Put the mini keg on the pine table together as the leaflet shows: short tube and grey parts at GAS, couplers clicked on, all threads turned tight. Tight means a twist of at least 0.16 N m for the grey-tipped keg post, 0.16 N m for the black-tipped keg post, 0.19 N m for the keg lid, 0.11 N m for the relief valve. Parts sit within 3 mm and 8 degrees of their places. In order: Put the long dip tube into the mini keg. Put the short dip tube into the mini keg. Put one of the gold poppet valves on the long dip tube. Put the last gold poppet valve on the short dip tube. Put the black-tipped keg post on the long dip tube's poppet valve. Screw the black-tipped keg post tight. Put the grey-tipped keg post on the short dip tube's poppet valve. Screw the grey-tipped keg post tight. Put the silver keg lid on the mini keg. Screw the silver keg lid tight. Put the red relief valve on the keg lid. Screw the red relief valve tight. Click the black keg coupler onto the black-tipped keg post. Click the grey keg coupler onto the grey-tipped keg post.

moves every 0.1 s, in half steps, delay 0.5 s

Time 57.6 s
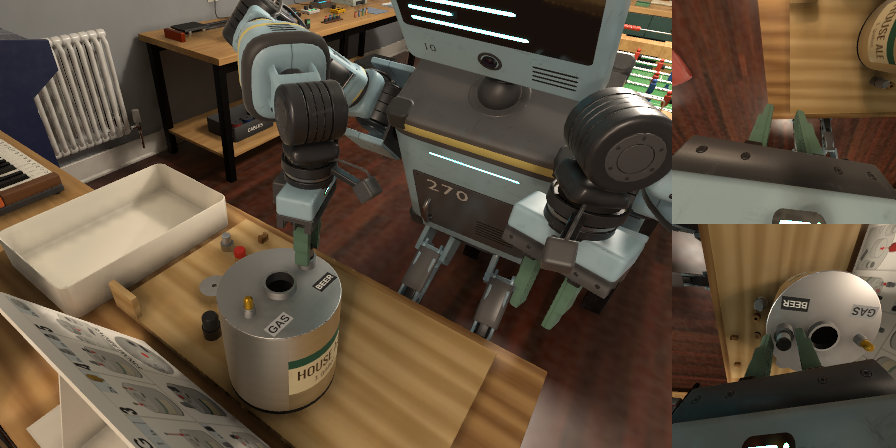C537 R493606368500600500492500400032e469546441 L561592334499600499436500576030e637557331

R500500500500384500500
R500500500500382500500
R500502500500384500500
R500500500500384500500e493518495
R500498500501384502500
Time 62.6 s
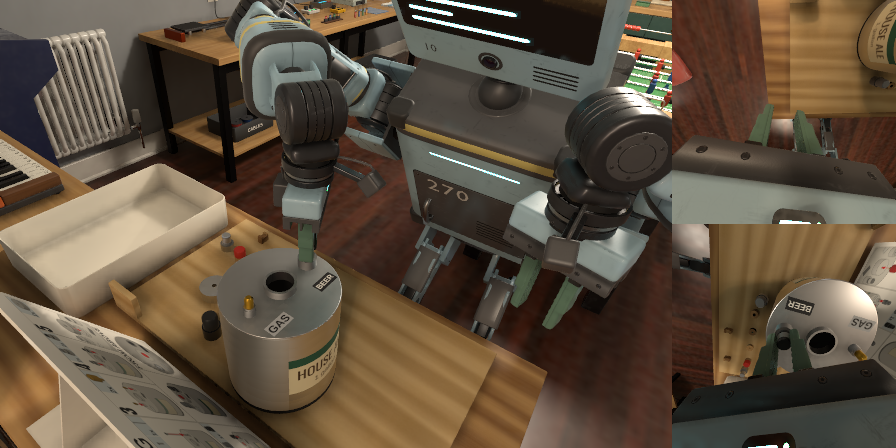C537 R494605368501600500465500406018e471542442 L561592334499600499436500576030e637557331

hold
R500500500500500500500
hold
hold
hold
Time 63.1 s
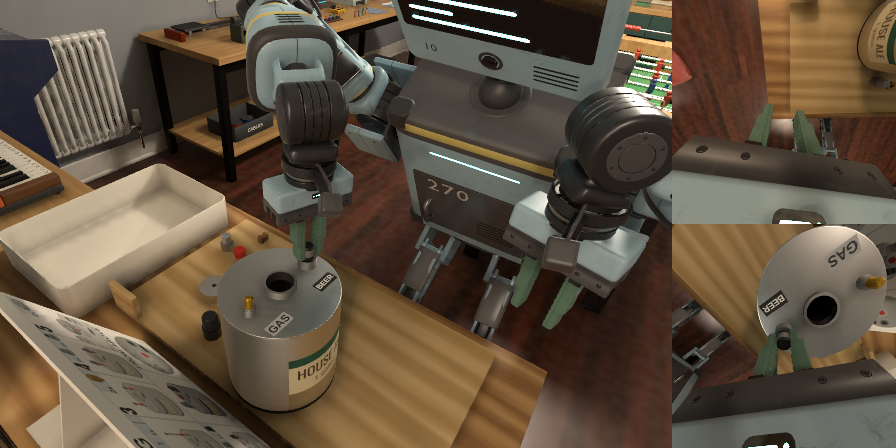C537 R493605368501600500415500447018e476537443 L561592334499600499436500576030e637557331

R500500500500498500514
hold
R500500500500500500500
hold
R500500500500496500500
R500502500501458502500e471536493
R500504500501412502500e444574487
R497504500500388500500
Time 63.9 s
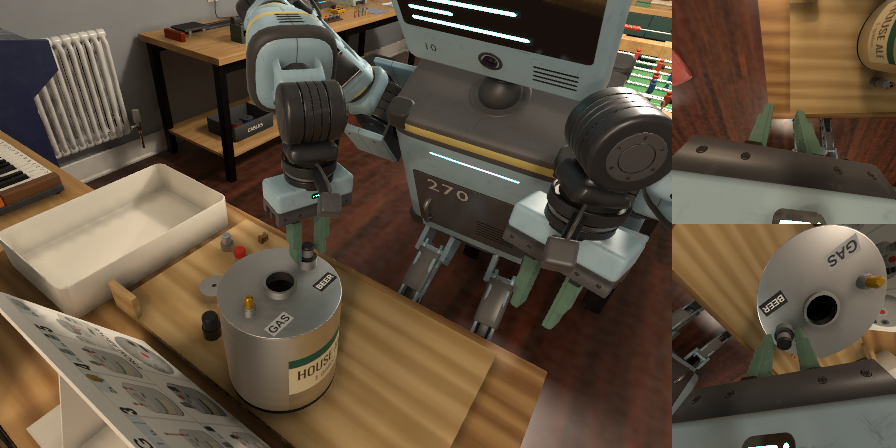C537 R493605368501600500415500447032e476537443 L561592334499600499436500576030e637557331

R497502500500382500500
R500498500501378502500
R500500500501380502500
R500500500502380499500
R500500500502380499500
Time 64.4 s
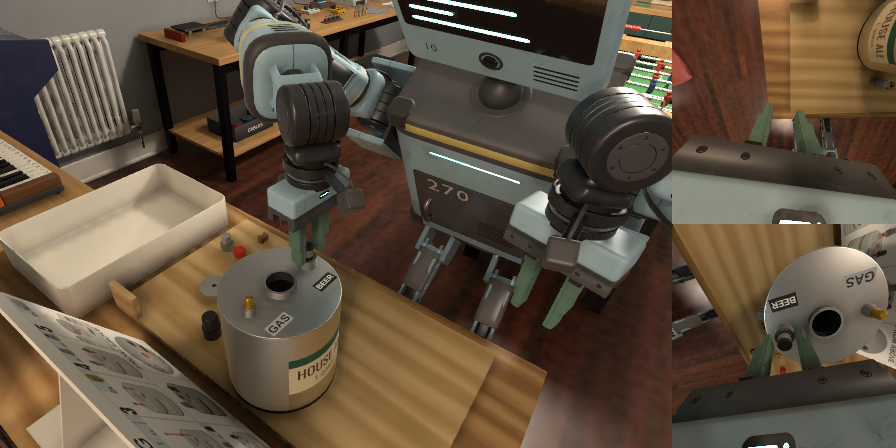C537 R493606368500600500454500411032e468547441 L561592334500600499436500576030e637557331

R502500499500380500500
R502500499500380500500e493518495
R500500500500384500500
R500500500500392500500e497508497
R500502500501390502500
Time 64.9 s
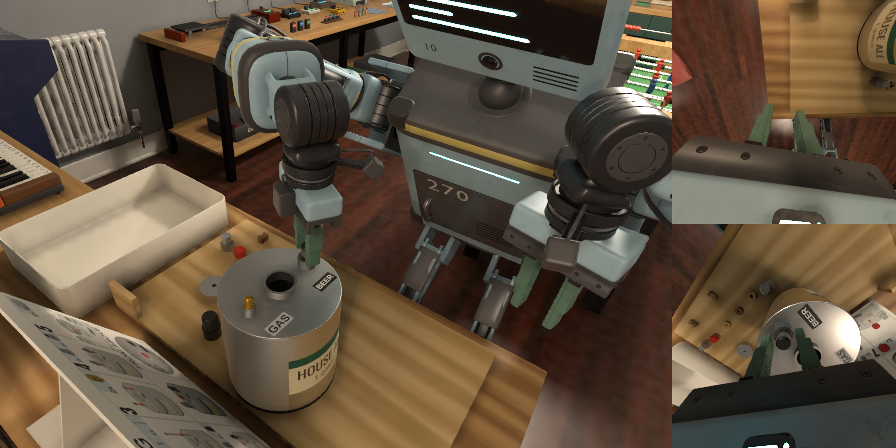C537 R493606368500600500559500419032e464555439 L561592334499600499436500576030e637557331

R500500500501386502500e497510497
R500500500502382499500
R500500500502382499500
R500500500500380500500e496514495
R500500500500380500500
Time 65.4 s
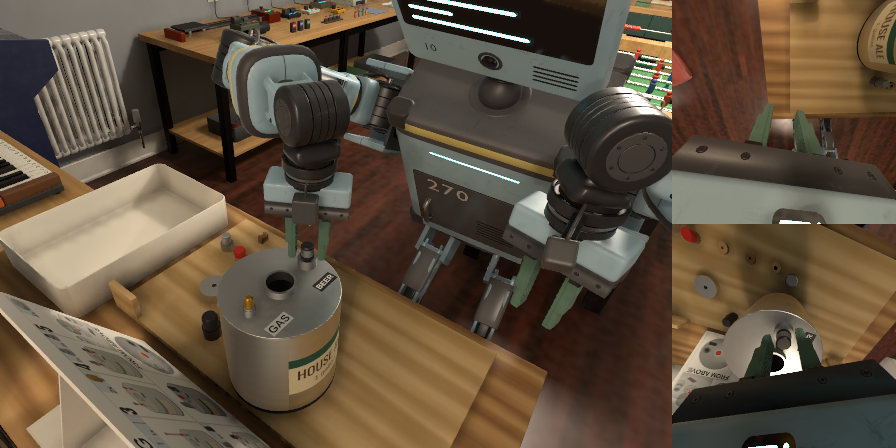C537 R493606368499600500599501512032e462559438 L561592334499600499436500576030e637557331

R500498500500380500500
R500500500501380502500
R500500500501378502500e499514493
R500502500503378500500
R500500500502380499500
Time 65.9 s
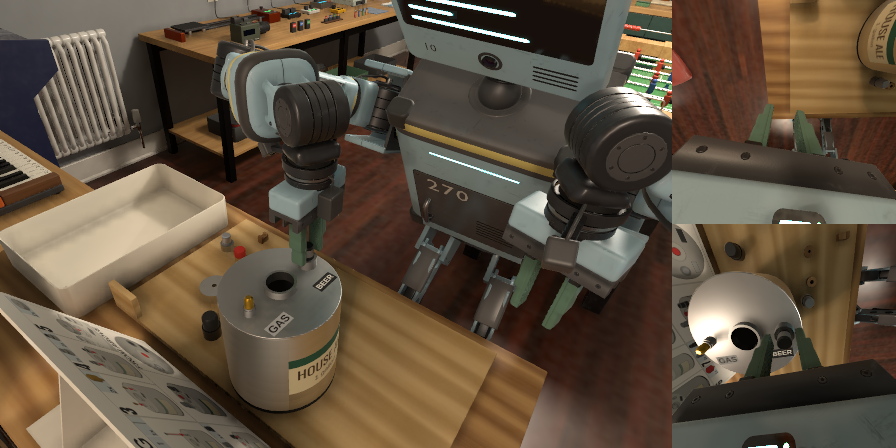C537 R493606368500600499534501594032e461563437 L561592334499600499436500576030e637557331

R500500500500380500500e497514497
R500500500500380500500
R500500500501380502500
R500500500501406502468e500506497
R500500500500454500500
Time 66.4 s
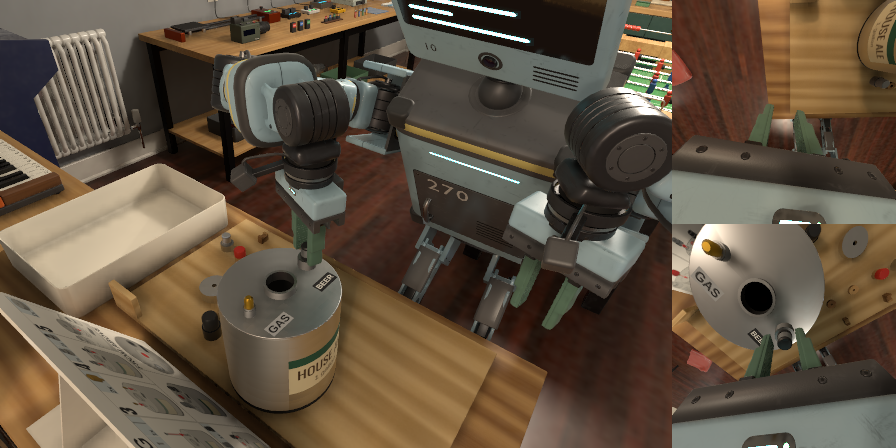C537 R493606368501600500430500572032e460569436 L561592334499600499436500576030e637557331

hold
hold
hold
hold
R500502500500526500500e502480506
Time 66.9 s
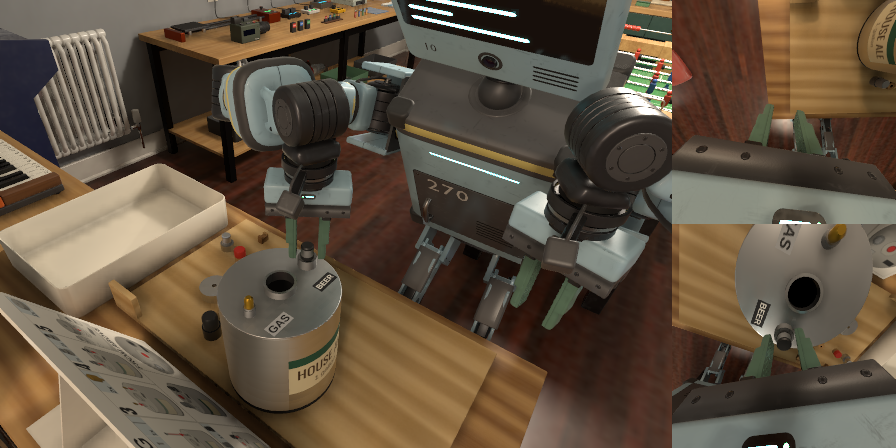C537 R493606368500600500400500493020e460571435 L561592334499600499436500576030e637557331

R500502500500574500500e505466509
R500502500500608500500
R500502500500620500500
R502502499500620500500
R502502499499622498500e504482505
R502502499497622500500
